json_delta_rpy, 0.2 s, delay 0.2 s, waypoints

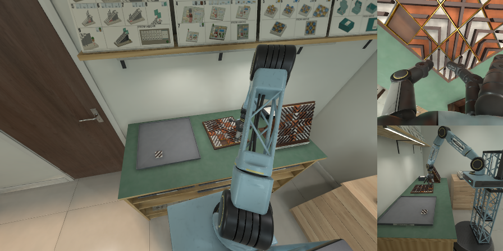R 589 -365 57, -1 -1 -100, 71 -70 0, 31, tips 0 -28 176, 30 122 160, 0 26 178, -30 122 160. Base. Head -14 47. Camera 18 183 919, 66 -17 -73, -24 -97 0

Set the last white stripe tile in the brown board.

{"arm": {"position": {"x": 0.7, "y": 28.8, "z": 35.0}, "rotation": {"roll": 0.0, "pitch": -0.1, "yaw": 0.0}, "thumb": {"thumb_x": 0.0, "thumb_y": 0.3, "thumb_z": 0.0}, "index": {"index_x": 0.0, "index_y": 4.6, "index_z": -3.8}, "middle": {"middle_x": 0.0, "middle_y": 0.5, "middle_z": -0.1}, "ring": {"ring_x": 0.0, "ring_y": 4.0, "ring_z": -4.0}}, "base": {"forward": 0.1, "left": 0.0, "turn_left": 0.0}}
